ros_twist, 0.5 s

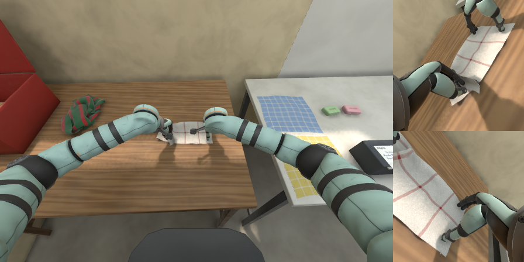R 569 -46 812, 0 0 -100, 100 5 0, 70, tips 12 -2 105, 18 81 106, 3 81 105. L 525 122 829, -10 3 -99, -95 28 10, 4, tips 12 -31 104, 18 -47 105, 3 -47 105. Base. Head 0 46. Camera 130 1 1375, 61 0 -79, 0 -100 0

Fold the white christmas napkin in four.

right_twist: {linear: {x: 0.001, y: -0.001, z: -0.001}, angular: {x: 0.00, y: 0.00, z: 0.00}}
right_gripper: {position: 0.071}
right_thumb: {thumb_x: 0.000, thumb_y: 0.000, thumb_z: 0.000}
right_index: {index_x: 0.000, index_y: 0.000, index_z: 0.002}
right_middle: {middle_x: 0.000, middle_y: 0.000, middle_z: 0.002}
left_twist: {linear: {x: 0.001, y: -0.004, z: -0.023}, angular: {x: 0.00, y: -0.02, z: -0.02}}
left_gripper: {position: 0.004}
left_thumb: {thumb_x: 0.000, thumb_y: 0.000, thumb_z: 0.000}
left_index: {index_x: 0.000, index_y: 0.000, index_z: 0.000}
left_middle: {middle_x: 0.000, middle_y: 0.000, middle_z: 0.000}
cmd_vel: {linear: {x: 0.000, y: 0.000}, angular: {z: 0.000}}
head: {pan: 0.00, tilt: 0.00}
